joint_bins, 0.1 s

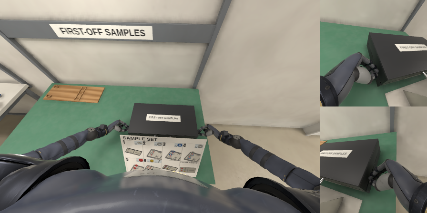R joints 5 56 -51 86 132 -17 -29, 398 -233 908, -12 73 -67, 99 4 -14, 0, tips 14 40 123, 23 49 124, 6 49 125, -10 41 60, -22 41 55. L joints -7 57 -38 89 134 -16 -31, 375 263 910, -5 -74 -67, -99 -6 14, 0, tips 15 -42 123, 23 -50 124, 6 -49 125, -10 -41 61, -22 -41 55. Torso joints 941. Base. Head 6 57. Camera 120 7 1638, 54 5 -84, 10 -100 0

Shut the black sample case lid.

128 127 128 127 128 128 128 0 128 128 128 128 128 128 128 128 128 128 128 128 128 128 128 128 127 128 127 128 127 127 0 128 128 128 128 128 128 128 128 128 128 128 128 128 128 128 128 128 128 128 128 128
